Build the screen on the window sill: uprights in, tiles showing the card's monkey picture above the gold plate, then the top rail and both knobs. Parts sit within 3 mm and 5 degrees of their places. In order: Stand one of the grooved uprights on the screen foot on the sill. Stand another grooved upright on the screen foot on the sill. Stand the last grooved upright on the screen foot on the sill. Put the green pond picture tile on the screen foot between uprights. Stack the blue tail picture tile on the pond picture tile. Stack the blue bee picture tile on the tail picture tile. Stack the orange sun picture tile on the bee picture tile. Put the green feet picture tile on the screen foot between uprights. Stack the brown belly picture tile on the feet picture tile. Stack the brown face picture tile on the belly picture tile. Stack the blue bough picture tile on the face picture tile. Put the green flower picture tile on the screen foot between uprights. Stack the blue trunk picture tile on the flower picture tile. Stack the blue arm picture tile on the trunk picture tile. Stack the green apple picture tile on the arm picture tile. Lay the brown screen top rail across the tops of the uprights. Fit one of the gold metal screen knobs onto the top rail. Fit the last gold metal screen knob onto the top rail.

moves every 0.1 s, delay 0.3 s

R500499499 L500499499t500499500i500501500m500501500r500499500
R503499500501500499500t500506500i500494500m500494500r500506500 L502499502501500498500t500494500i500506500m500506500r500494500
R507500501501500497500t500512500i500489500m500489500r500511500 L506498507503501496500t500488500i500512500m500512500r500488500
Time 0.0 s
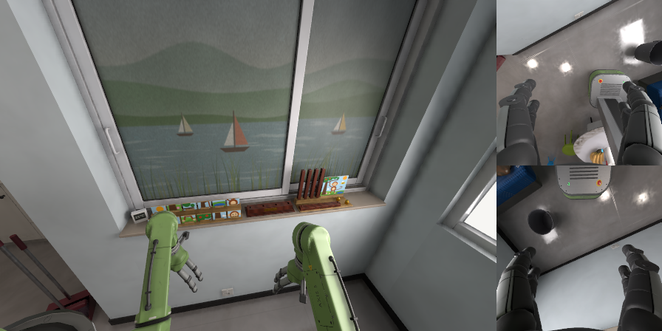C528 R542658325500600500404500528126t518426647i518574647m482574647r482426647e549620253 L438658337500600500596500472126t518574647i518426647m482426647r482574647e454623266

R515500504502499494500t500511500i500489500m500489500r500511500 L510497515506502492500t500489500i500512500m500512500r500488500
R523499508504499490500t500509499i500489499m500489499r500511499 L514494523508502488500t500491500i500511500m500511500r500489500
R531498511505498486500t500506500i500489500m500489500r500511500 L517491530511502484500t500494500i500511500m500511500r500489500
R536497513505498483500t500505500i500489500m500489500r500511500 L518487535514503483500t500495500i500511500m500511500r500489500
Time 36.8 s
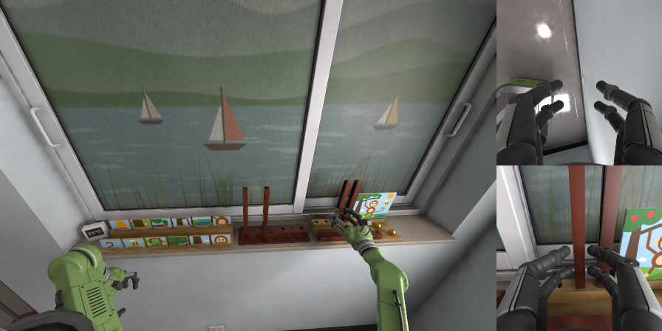C528 R598627384495500600600500505024t518480647i518520647m482520647r482480646e566640253 L394666324501598517508483598050t518533646i518467647m482467647r482533647e447623261

hold
Rt500505500i500495500m500495500r500504500
Rt500505500i500495500m500495500r500504500
Rt500500499i500499500m500499500r500504500
Rt500504498i500493497m500493497r500505498
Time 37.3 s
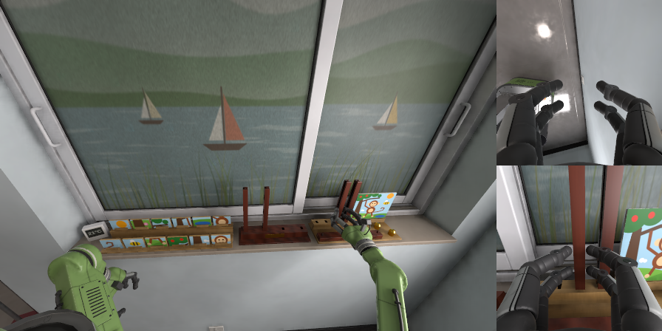C528 R598627384495500600600500505017t518484647i518517647m482517647r482483646e566639253 L394666324501598517508483598050t518533646i518467647m482467647r482533647e447623261

Rt500513495i500481492m500481492r500516493
Rt500520491i500472485m500471485r500526486
R500497499t500523489i500469483m500469483r500530484
R500493499
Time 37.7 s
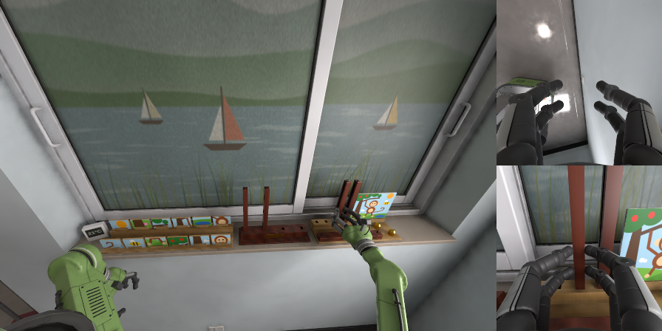C528 R598627384495500600600500505013t518485646i518514646m482514646r482485646e566639253 L394666324501598517508483598050t518533646i518467647m482467647r482533647e447623261

R500487499
R500482498
R498478498
R496475498
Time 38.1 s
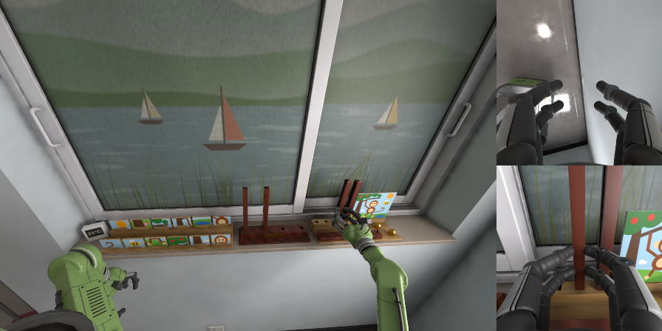C528 R598624384495500600600500505012t518486646i518514646m482514646r482486645e567639254 L394666324501598517508483598050t518533646i518467647m482467647r482533647e447623261

R488478497
R478483495
R466489493
R457494491
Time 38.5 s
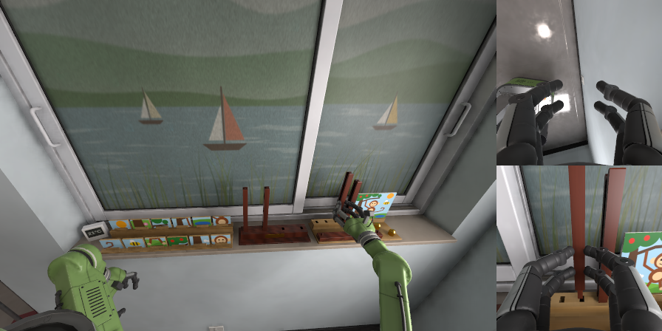C528 R594615383495500600600500505012t518486646i518514646m482514646r482486645e566636254 L394666324501598517508483598050t518533646i518467647m482467647r482533647e447623261

R451497490
R448498489
R448498489
R448499489500499500500
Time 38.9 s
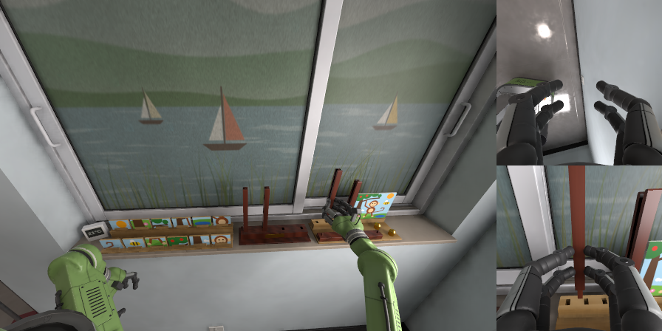C528 R576613380496500600600500504012t518486646i518514646m482514646r482486645e559635248 L394666324501598517508483598050t518533646i518467647m482467647r482533647e447623261

R449499490
R450500490
R455503491
R462507493
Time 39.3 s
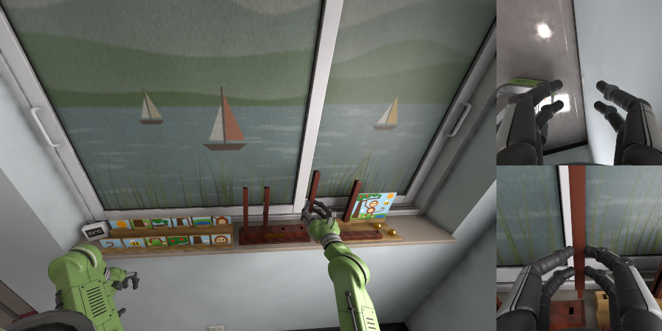C528 R557613376495500600600500505012t518486646i518514646m482514646r482486645e553633240 L394666324501598517508483598050t518533646i518467647m482467647r482533647e447623261

R473509495
R482509496501499500500
R490508497
R496505498
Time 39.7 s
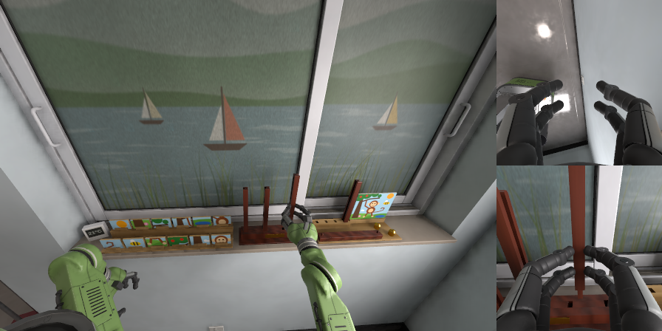C528 R541615374495500600600500505012t518486646i518514646m482514646r482486645e551633236 L394666324501598517508483598050t518533646i518467647m482467647r482533647e447623262

R499502499
hold
R500500499
hold
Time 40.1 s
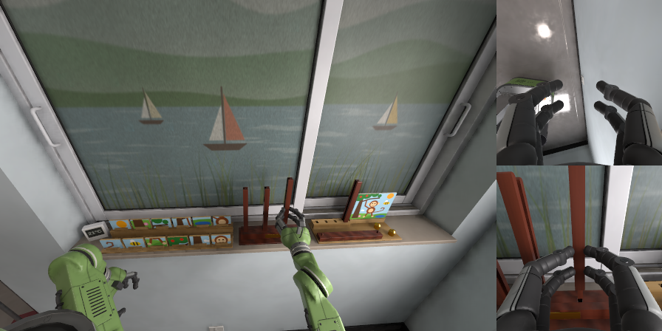C528 R538618373494499600600500506012t518486646i518514646m482514646r482486645e551634236 L394666324501598517508483598050t518533646i518467647m482467647r482533647e447623261

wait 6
R501500499
R501502499
R500504499
R500504498
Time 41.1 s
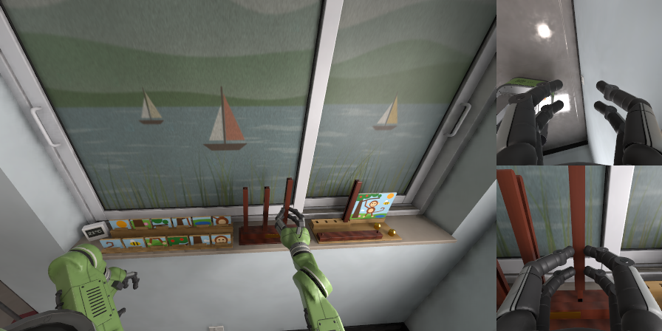C528 R538618373494500600600500506012t518486646i518514646m482514646r482486645e551634236 L394666324501598517508483598050t518533646i518467647m482467647r482533647e447623261

R500504498
R501505498
R501505499
R501505499
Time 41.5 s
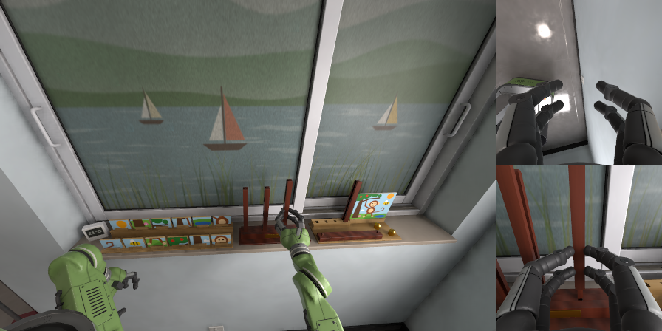C528 R538620373494499600600500506012t518486646i518514646m482514646r482486645e551635235 L394666324501598517508483598050t518533646i518467647m482467647r482533647e447623261

R500504499
R500504498
R500504498
R501505499
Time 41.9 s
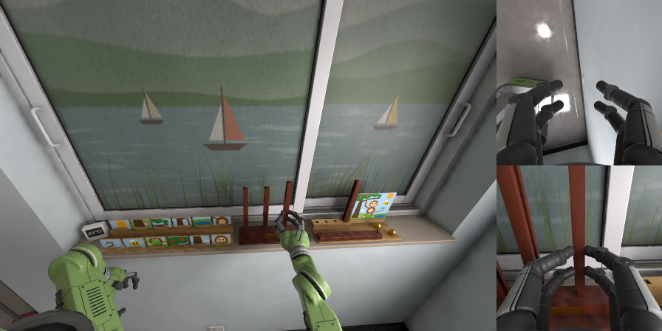C528 R538622373494499600600500506012t518486646i518514646m482514646r482486645e551636235 L394666324501598517508483598050t518533646i518467647m482467647r482533647e447623261

R501505499
R501504499
R500504498
R500504498
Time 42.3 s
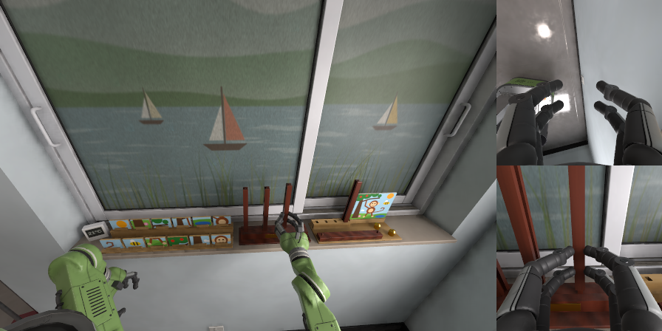C528 R538625374494500600600500506012t518486646i518514646m482514646r482486645e551636235 L394666324501598517508483598050t518533646i518467647m482467647r482533647e447623261

R500504499
R501502499
hold
hold
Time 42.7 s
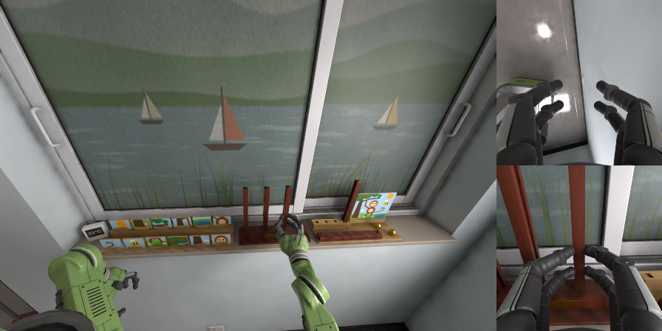C528 R538627373494499600600500506012t518486646i518514646m482514646r482486645e551637235 L394666324501598517508483598050t518533646i518467647m482467647r482533647e447623261

hold
Rt500511495i500484493m500484493r500515493
R501500497t500501500i500499500m500499500r500501500
R501500495t500499500i500501500m500501500r500499500
R501500492t500499500i500501500m500501500r500499500
R502499487t500498499i500501499m500501499r500499499
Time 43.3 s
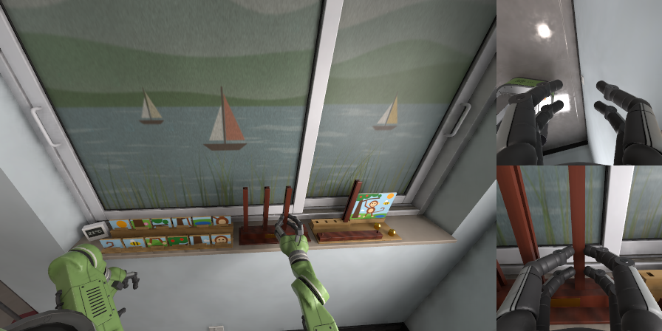C528 R538627373494499600600500506012t518486646i518514646m482514646r482486646e551637235 L394666324501598517508483598050t518533646i518467647m482467647r482533647e447623261

R505499482t500498500i500502500m500502500r500498500
R513499483500500500500t500496500i500504500m500504500r500497500
R523499487m500504501r500497501
R534499495500501500500i500503500m500503500r500497501
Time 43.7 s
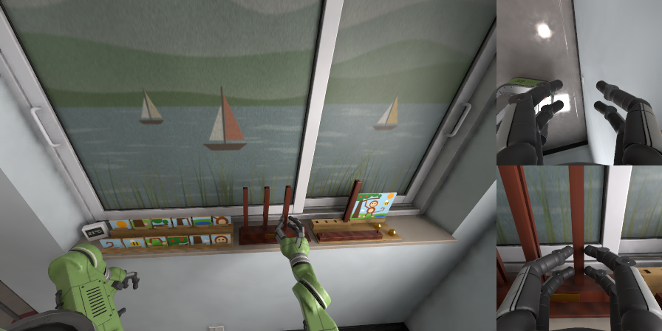C528 R538627370494500600600500506016t518484646i518516646m482516646r482484646e551637230 L394666324501598517508483598050t518533646i518467647m482467647r482533647e447623261

R541500501t500499500m500502500
R547499506
R551499509
R553498510
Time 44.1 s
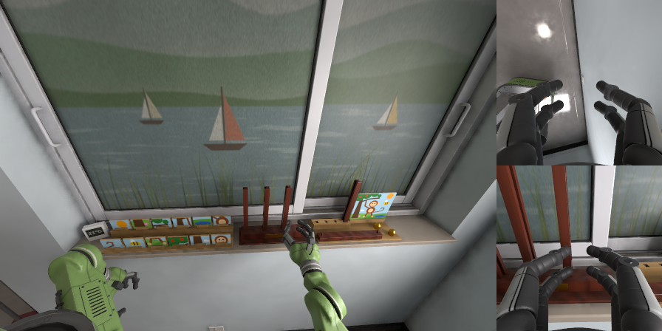C528 R549627366495500600600500505023t518480646i518520646m482520647r482481646e552637227 L394666324502598517508483598050t518533646i518467647m482467647r482533647e447623262

R553499509
R553499509
R553499509
R554499509
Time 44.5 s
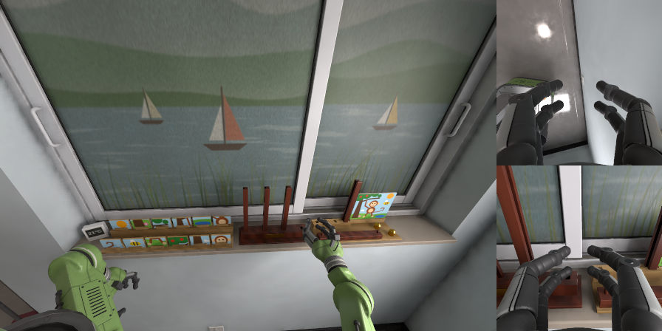C528 R570627370495500600600500505024t518480646i518520646m482520646r482480647e555643235 L394666324502598517508483598050t518533646i518467647m482467647r482533647e447623261

R553500509499501500500
R547499508
R539499506
R528499504
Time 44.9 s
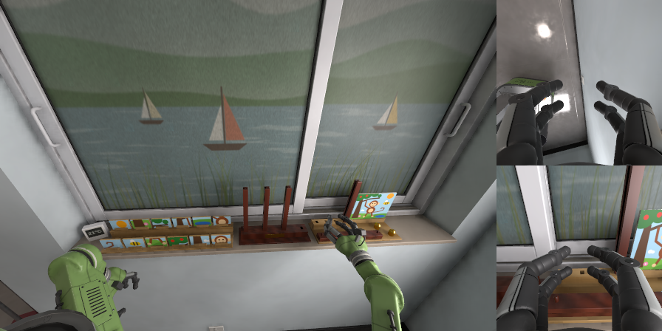C528 R592627374495500600600500505024t518480646i518520646m482520646r482480647e563643246 L394666324502598517508483598050t518533646i518467647m482467647r482533647e447623261

R518499502
R508499500
R503500499
hold
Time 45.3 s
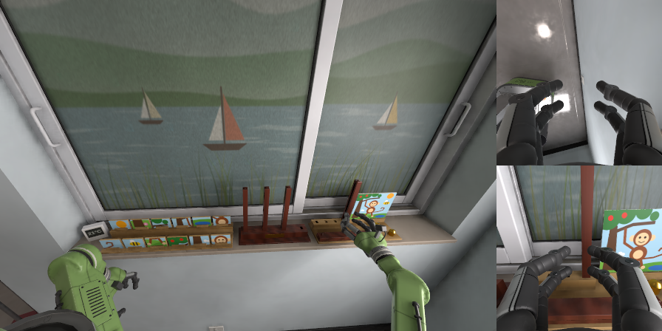C528 R608627377495500600600500505024t518480646i518520646m482520646r482480647e569641251 L394666324501598517508483598050t518533646i518467647m482467647r482533647e447623261

hold
hold
hold
hold
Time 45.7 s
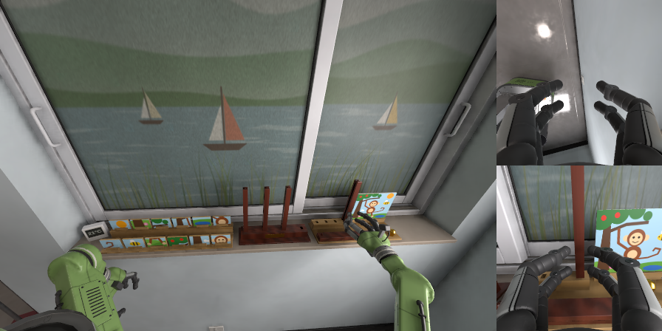C528 R609627378495501600600500505024t518480646i518520646m482520646r482480647e570641252 L394666324501598517508483598050t518533646i518467647m482467647r482533647e447623261

R500499499
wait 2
R500499501
R500499504
R500499507
R499499510
R499499511
R500499510
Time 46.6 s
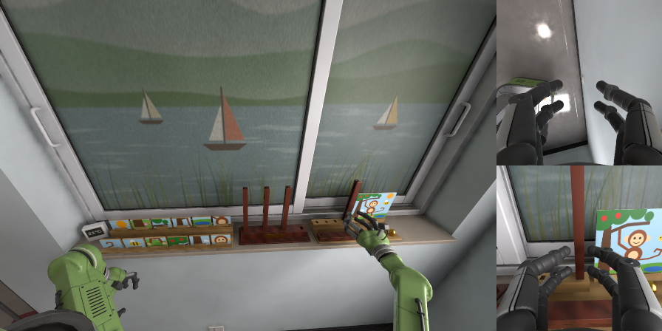C528 R609627379495501600600500505024t518480646i518520646m482520646r482480647e570640253 L394666324501598517508483598050t518533646i518467647m482467647r482533647e447623261

R500499507
R500499504
hold
hold
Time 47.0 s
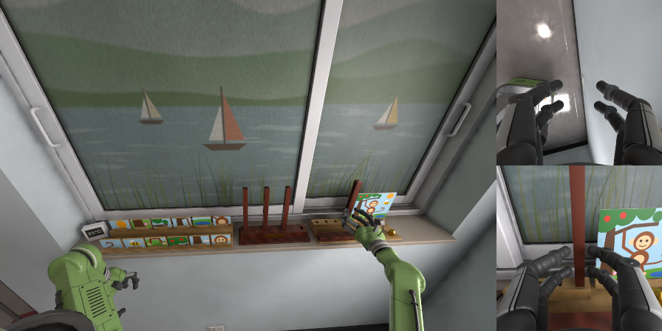C528 R608627384495501600600500505024t518480646i518520646m482520646r482480647e571639256 L394666324501598517508483598050t518533646i518467647m482467647r482533647e447623261

R500499499
hold
Rt500502500i500498500m500498500r500503500
R500499500t500504500i500496500m500495500r500505500
Rt500504500r500505500
R500499500t500504500i500496500m500495500r500505500
Rt500504500i500496500m500495500r500504500
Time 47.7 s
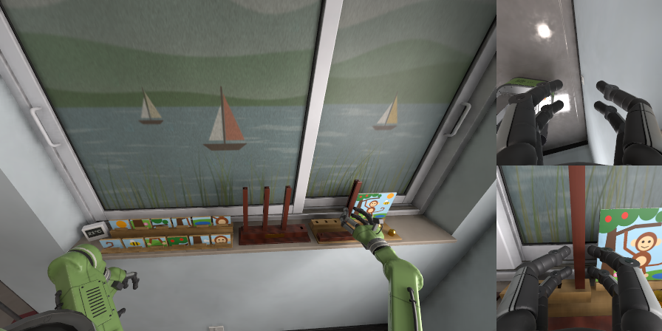C528 R608627384495501600600500505023t518481646i518519646m482520646r482481647e572639257 L394666324501598517508483598050t518533646i518467647m482467647r482533647e447623261

Rt500504500i500496500m500500499r500501500
Rt500507497i500489496m500488495r500512495
Rt500515493i500478489m500477489r500524488
R500499499t500520490i500470484m500469484r500531483
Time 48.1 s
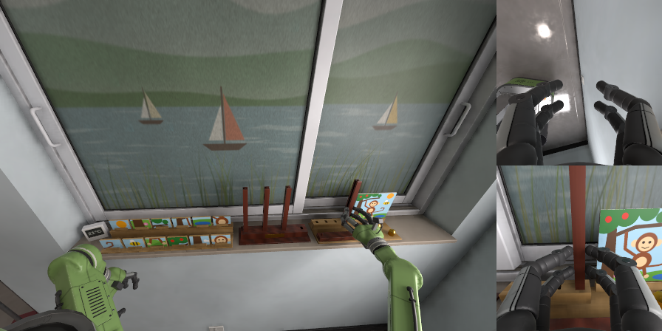C528 R608627385495501600600500505015t519485647i518516647m482516647r482485647e572639257 L394666324501598517508483598050t518533646i518467647m482467647r482533647e447623261

R500497499t500520490i500471484
R500493499i500471484m500470484r500531483
R500487498t500520490
R500481498
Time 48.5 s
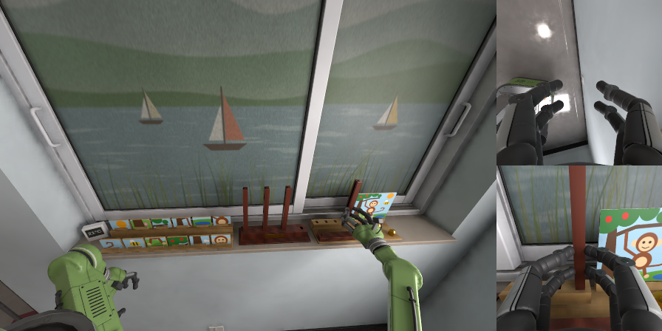C528 R608627385495501600600500505012t519486646i518514646m482514646r482486646e572639257 L394666324501598517508483598050t518533646i518467647m482467647r482533647e447623261

R498477498
R495476498
R487479496
R477483494
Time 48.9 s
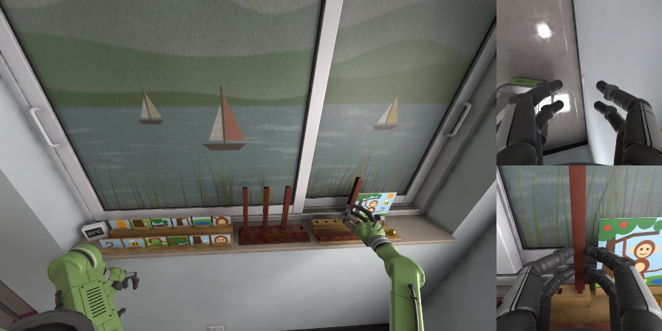C528 R608621385495501600600500505012t519487646i518514646m482514646r482486646e572636258 L394666324501598517508483598050t518533646i518467647m482467647r482533647e447623261

R464489492
R456494490
R450497489
R448498488501499500500
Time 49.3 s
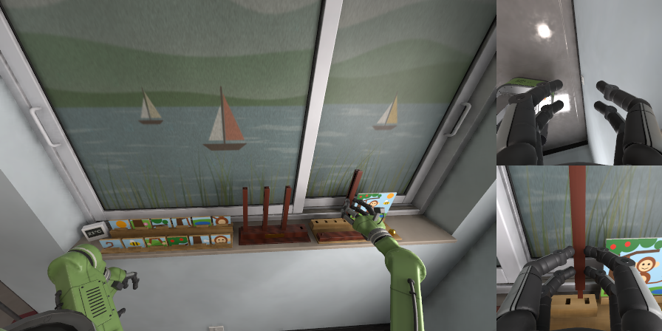C528 R601614383496501600600500504012t519487646i518514646m482514646r482486646e568636255 L394666324501598517508483598050t518533646i518467647m482467647r482533647e447623261

R447499488
R449500489
R453502490
R460506491500499500500
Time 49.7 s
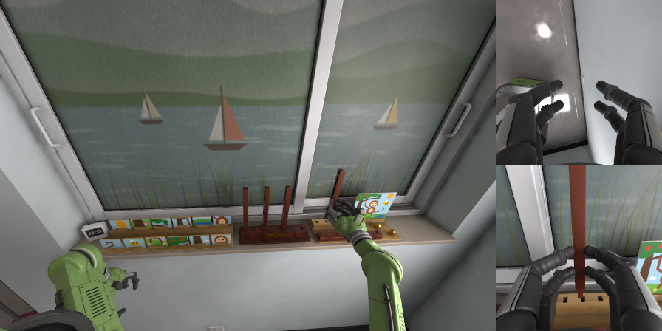C528 R581613379495500600600500505012t519487646i518514646m482514646r482486646e559637246 L394666324501598517508483598050t518533646i518467647m482467647r482533647e447623261

R471508494
R481510496
R490508498
R495506498
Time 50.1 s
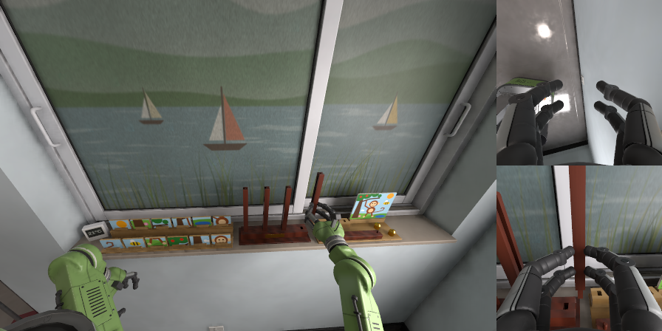C528 R562615375495501600600500505012t519487646i518514646m482514646r482486646e554637239 L394666324501598517508483598050t518533646i518467647m482467647r482533647e447623261

R498503499
hold
hold
hold
